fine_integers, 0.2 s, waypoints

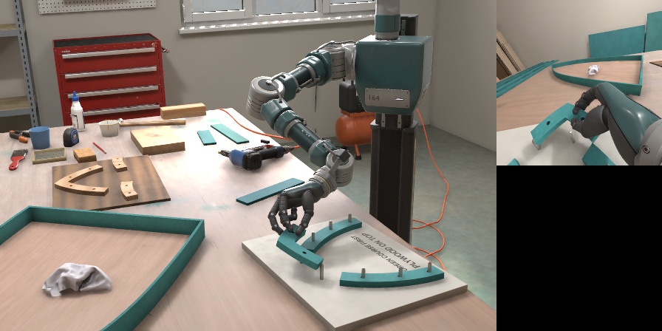R 723 -46 95, 75 19 -63, 42 -88 23, 15, tips 15 31 124, 22 51 122, 5 70 125, -10 43 56, -22 42 51. Base. Camera 1892 431 684, -85 -42 -32, -43 90 -4
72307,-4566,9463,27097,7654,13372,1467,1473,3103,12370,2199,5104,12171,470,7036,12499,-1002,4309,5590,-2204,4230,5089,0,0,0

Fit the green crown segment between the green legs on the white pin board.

72824,-2331,9047,27774,8345,14373,0,1785,5408,11465,2200,4905,12071,573,5211,11987,-1013,4322,5588,-2135,4145,5159,4,2,5
